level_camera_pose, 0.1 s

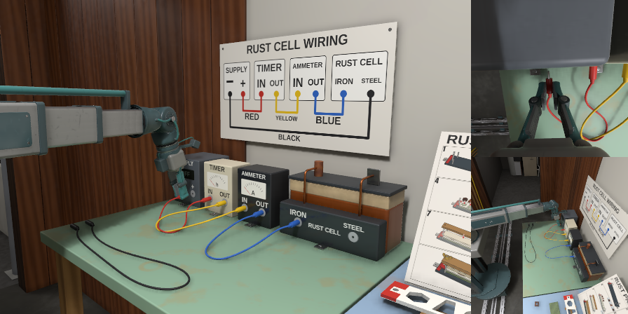R -162 289 1102, 20 96 21, 72 0 -69, 11. Camera 1141, 0 16 99, 100 0 0
R459572525520596521572500431011

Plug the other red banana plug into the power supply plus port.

R460572526520596521572500431000
